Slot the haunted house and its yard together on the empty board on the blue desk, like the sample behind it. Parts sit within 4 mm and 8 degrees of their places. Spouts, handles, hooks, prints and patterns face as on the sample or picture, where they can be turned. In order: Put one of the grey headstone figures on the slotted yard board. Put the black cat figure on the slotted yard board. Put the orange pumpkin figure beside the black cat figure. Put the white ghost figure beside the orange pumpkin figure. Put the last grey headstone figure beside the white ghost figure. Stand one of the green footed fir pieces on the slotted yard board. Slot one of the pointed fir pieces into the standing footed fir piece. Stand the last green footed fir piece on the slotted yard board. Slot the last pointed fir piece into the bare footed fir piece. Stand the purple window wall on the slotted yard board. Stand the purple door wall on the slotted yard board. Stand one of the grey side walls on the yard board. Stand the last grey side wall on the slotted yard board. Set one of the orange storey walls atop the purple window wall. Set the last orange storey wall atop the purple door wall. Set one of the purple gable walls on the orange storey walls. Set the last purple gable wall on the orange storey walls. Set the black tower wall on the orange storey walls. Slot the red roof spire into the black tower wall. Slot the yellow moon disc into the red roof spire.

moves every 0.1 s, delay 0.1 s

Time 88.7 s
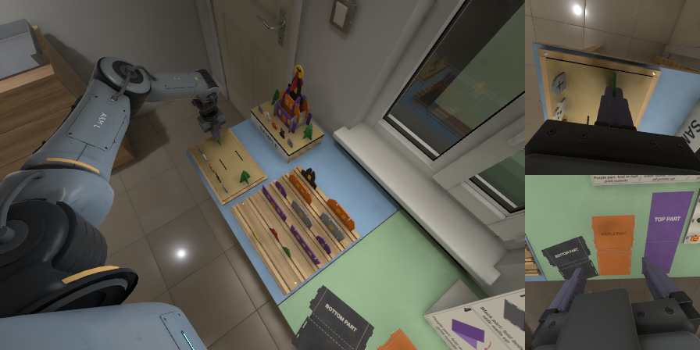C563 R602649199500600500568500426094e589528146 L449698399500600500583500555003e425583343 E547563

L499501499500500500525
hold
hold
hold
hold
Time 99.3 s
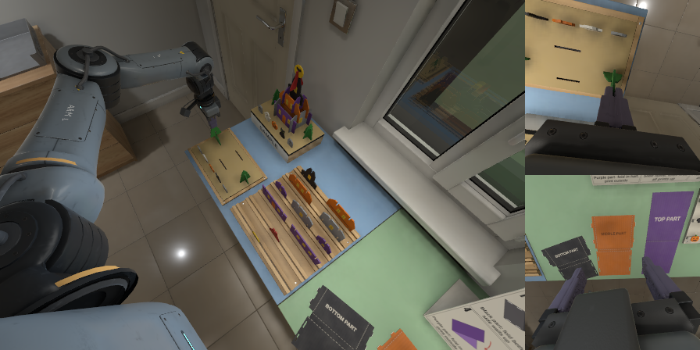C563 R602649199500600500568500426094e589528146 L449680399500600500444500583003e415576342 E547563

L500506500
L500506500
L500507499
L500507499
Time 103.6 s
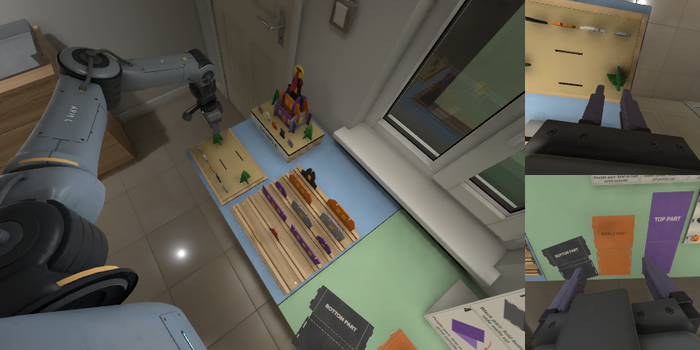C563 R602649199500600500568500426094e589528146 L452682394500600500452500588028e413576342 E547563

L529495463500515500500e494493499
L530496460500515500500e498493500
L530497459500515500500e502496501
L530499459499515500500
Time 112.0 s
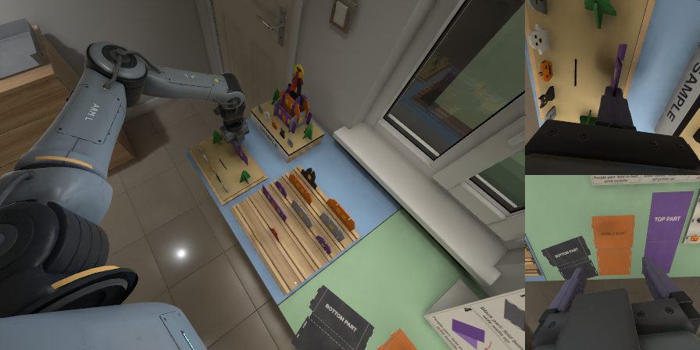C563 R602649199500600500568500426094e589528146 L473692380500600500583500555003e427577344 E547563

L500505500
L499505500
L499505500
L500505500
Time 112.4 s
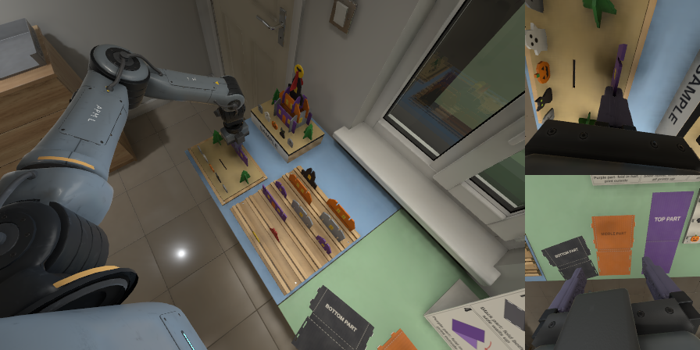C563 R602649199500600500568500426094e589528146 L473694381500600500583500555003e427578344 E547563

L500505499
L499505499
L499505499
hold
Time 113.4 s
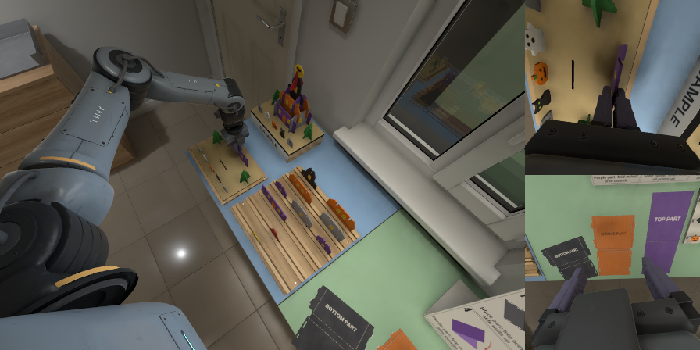C563 R602649199500600500568500426094e589528146 L473695380500600500583500556024e427579344 E547563

hold
hold
hold
L501494500
L501487500
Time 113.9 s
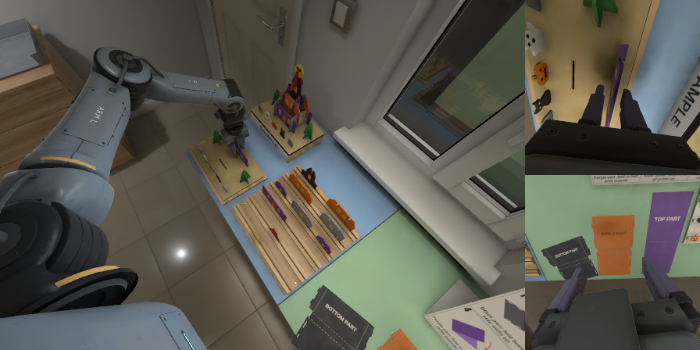C563 R602649199500600500568500426094e589528146 L473695380500600500583500555029e427578344 E547563

L500483501
L500481500
L503483494
L507487489
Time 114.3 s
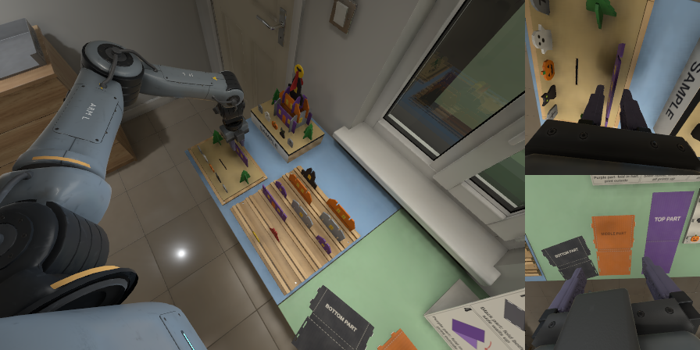C563 R602649199500600500568500426094e589528146 L474686379500600501583500556029e424574344 E547563

L513492480
L518494472
L520496467e505496501
L521498466
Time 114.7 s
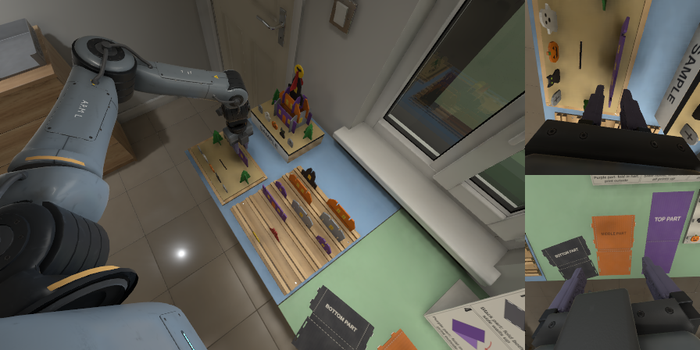C563 R602649199500600500568500426094e589528146 L480683370500600501583500556029e424573344 E547563

L522499466
L522501465
L521502465
L521502465
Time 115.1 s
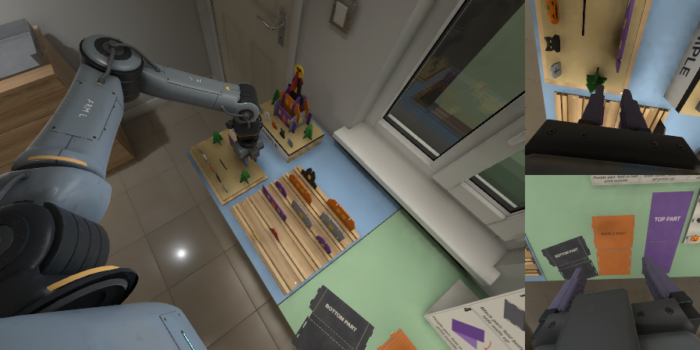C563 R602649199500600500568500426094e589528146 L489684354500600501583500555029e429574345 E547563

L522502466e520502501
L522503466e522503500
L521503466e522504499
L521503466e524506498
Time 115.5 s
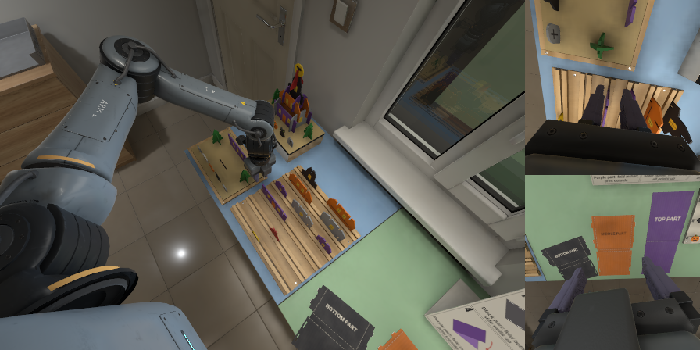C563 R602648199500600500568500426094e589527146 L499683339500600501583500556029e439574345 E547563

L520504467e523505498
L519502469
L514501478
L509501486
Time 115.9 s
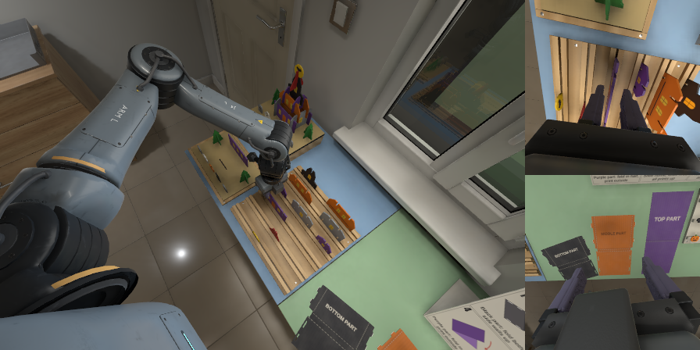C563 R602649199500600500568500426094e589528146 L508686324500600501583500556029e449578343 E547563

L504500493
hold
L500500500
hold
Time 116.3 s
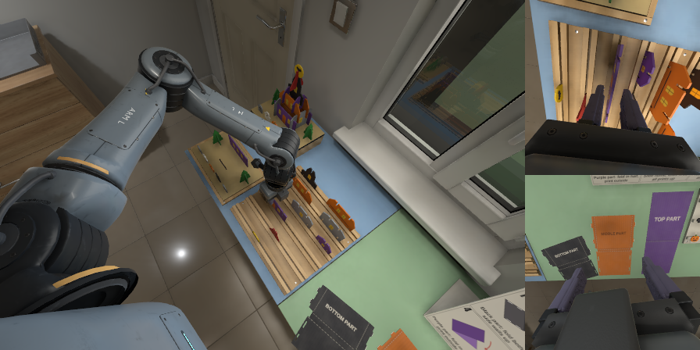C563 R602649199500600500568500426094e589528146 L509686322500600500583500555029e450578343 E547563

L500501500
L500505500
L501510499
L501514499
L500515500
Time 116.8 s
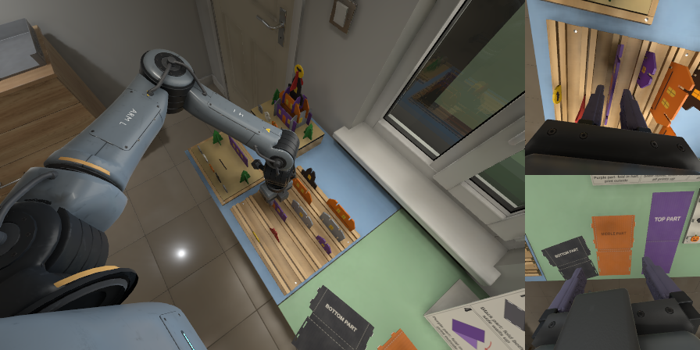C563 R602649199500600500568500426094e589528146 L509689322500600500583500555029e451581342 E547563

L499512500
L500510500500500499471
L500507500
L500504500
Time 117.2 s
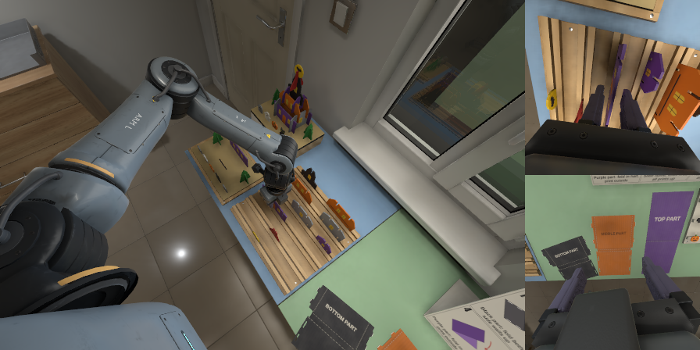C563 R602649199500600500568500426094e589528146 L509694322500600500583500555028e451583342 E547563

hold
hold
hold
L500493500
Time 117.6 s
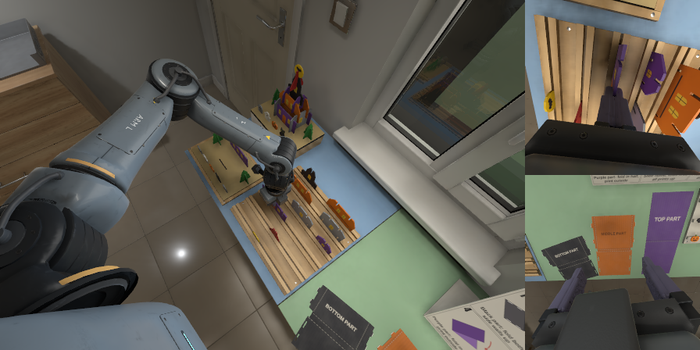C563 R602649199500600500568500426094e589528146 L509695322501600500583499555003e451583342 E547563

L500485500
L500477500
L499472501e496482503
L495468505
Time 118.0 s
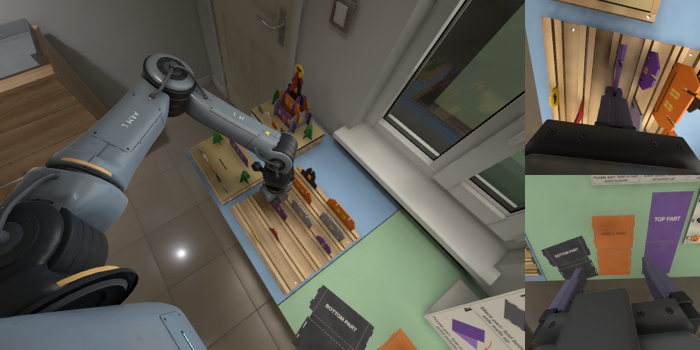C563 R602649199500600500568500426094e589528146 L509687322501600500583499556003e449578343 E547563

L490467510
L481469517
L475471522
L471477526
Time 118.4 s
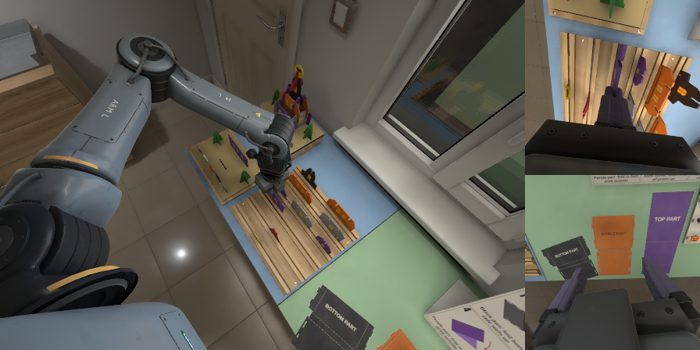C563 R602649199500600500568500426094e589528146 L501671329501600500583499555003e437570345 E547563

L469483528
L468490528
L468495528e466495495
L469500528e469495495
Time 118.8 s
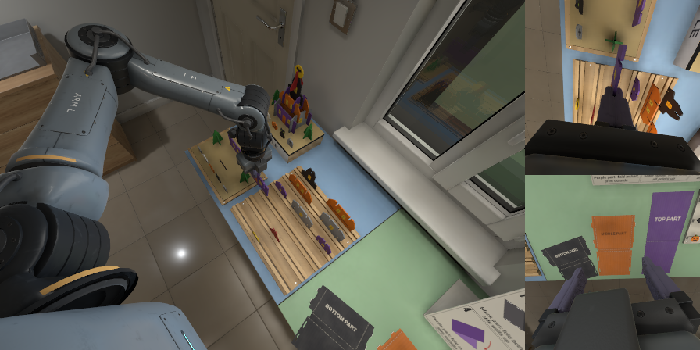C563 R602649199500600500568500426094e589528146 L489666340501600500583499555003e420567344 E547563

L469504528
L468508528500500501500
L468512529
L469518528
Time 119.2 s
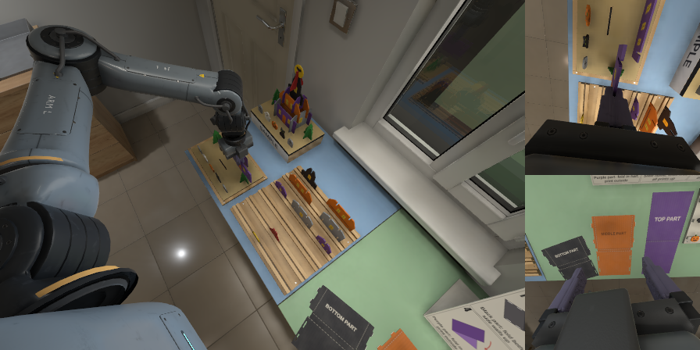C563 R602649199500600500568500426094e589528146 L475669353500600500583500555003e409568341 E547563

L469522527
L470527526
L473530525
L480530519
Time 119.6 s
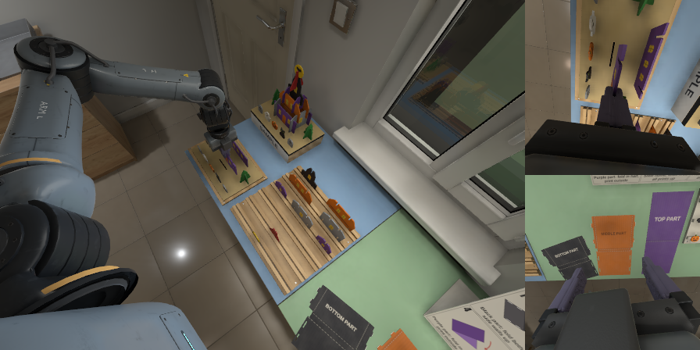C563 R602649199500600500568500426094e589528146 L461680365500600500583500555003e404572339 E547563

L487528512
L494520506
L498510501e505500502
L500504500
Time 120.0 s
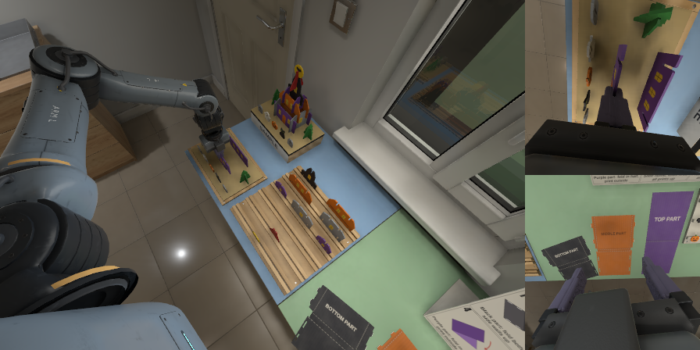C563 R602649199500600500568500426094e589528146 L456690369500600500583500555003e407574340 E547563

hold
hold
hold
L500501500
L500503500
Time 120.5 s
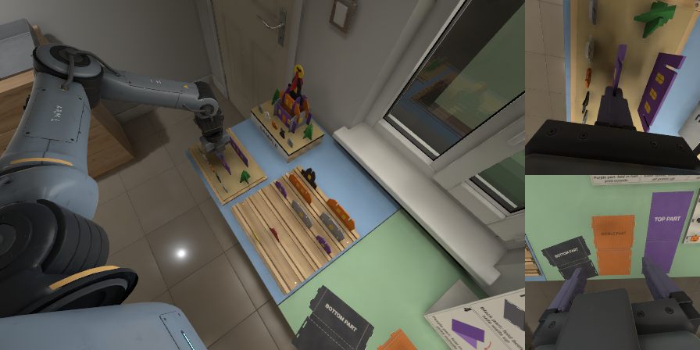C563 R602649199500600500568500426094e589528146 L456691369500600500583500555003e407574340 E547563

L500504500
L501505500
L501505500
L500505500
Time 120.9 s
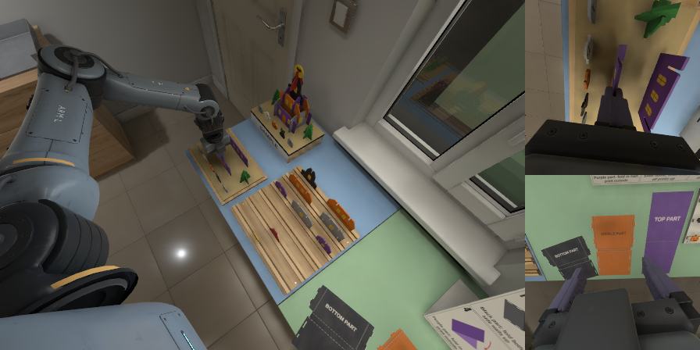C563 R602649199500600500568500426094e589528146 L457693369500600500583500555003e408575341 E547563

L499505500
L500505500
L500505499
L500505499
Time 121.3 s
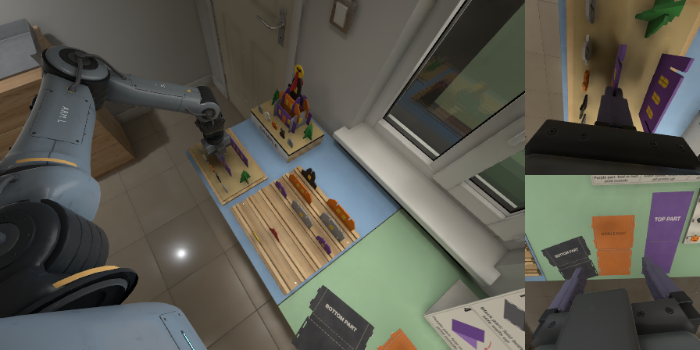C563 R602649199500600500568500426094e589528146 L457695370500600500583500555003e409576341 E547563

L499504499
hold
hold
L500502499500500500526
L500501499
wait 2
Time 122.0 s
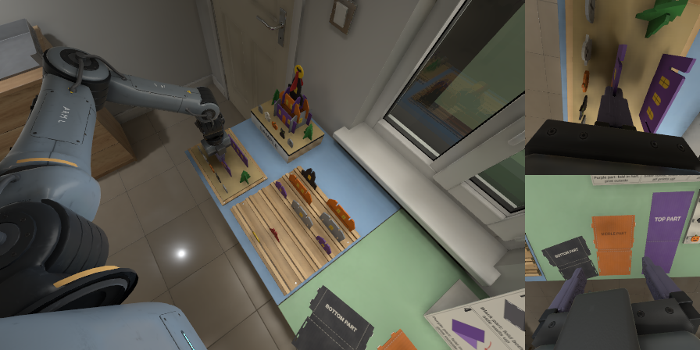C563 R602649199500600500568500426094e589528146 L457695369500600500583500555003e409576341 E547563

hold
hold
hold
hold
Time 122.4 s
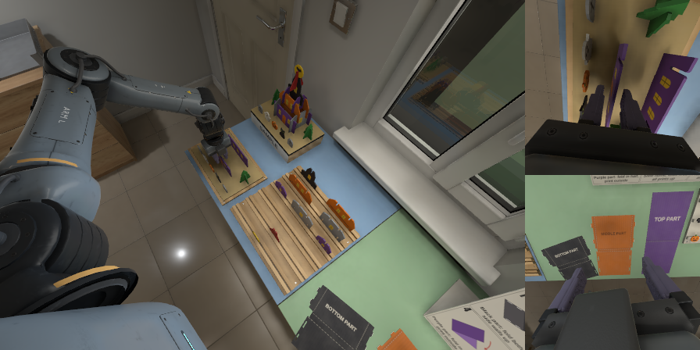C563 R602649199500600500568500426094e589528146 L457695369500600500583500555029e409576341 E547563

hold
L500494501
L500487501
L500482500
L501482499
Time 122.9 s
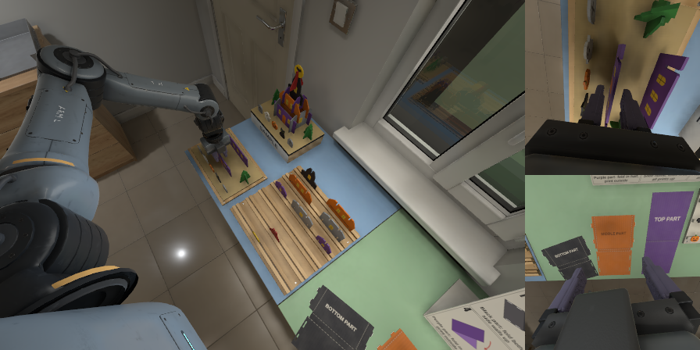C563 R602649199500600500568500426094e589528146 L457689369500600500583500555029e406574340 E547563

L506484495
L514486489
L525489482
L533492476
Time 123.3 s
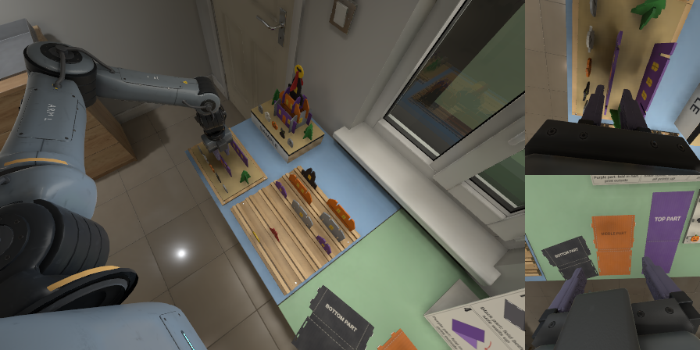C563 R602649199500600500568500426094e589528146 L463684365500600500583500555029e407573340 E547563

L538494472e522497507
L540496470
L541497470
L541498470
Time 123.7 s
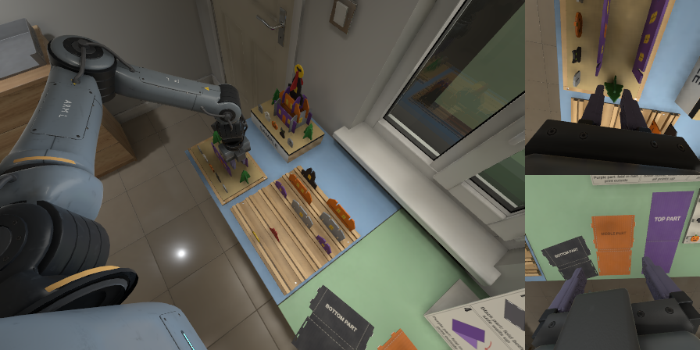C563 R602649199500600500568500426094e589528146 L480682352500600500583500555029e419572343 E547563

L541499470
L541500470e539503503
L541500470e542503501
L541501470e542503499
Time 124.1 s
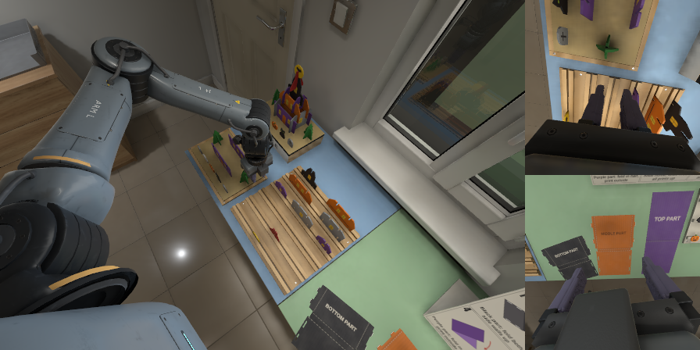C563 R602649199500600500568500426094e589528146 L501682337500600500583500555029e436574345 E547563

L540502470e541504497
L540501470
L541501469
L541502470
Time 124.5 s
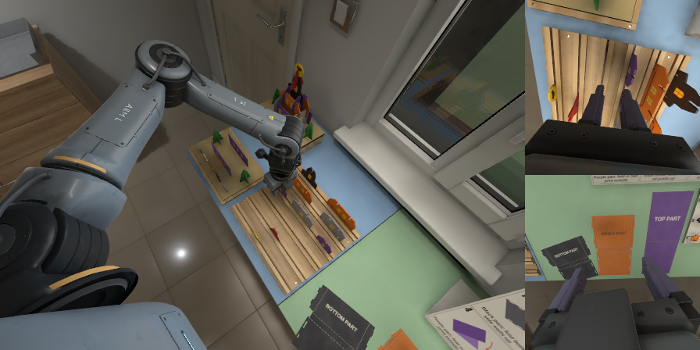C563 R602648199500600500568500426094e589527146 L517681325500600500583500555029e455576342 E547563

L539502472
L535502474
L526502480e529501487
L517501487e518500491
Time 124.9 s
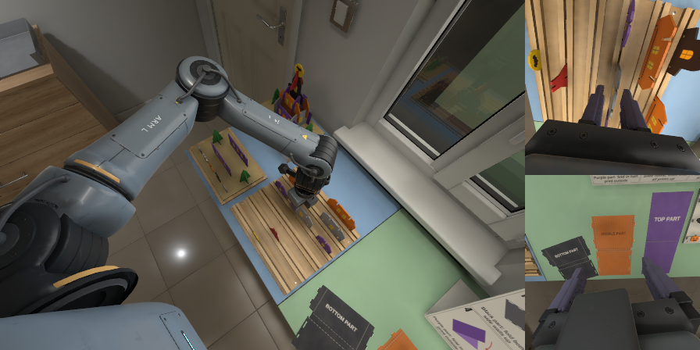C563 R602648199500600500568500426094e589527146 L532682313500600500583500555029e471579336 E547563

L509500495
hold
L500500500
hold
hold
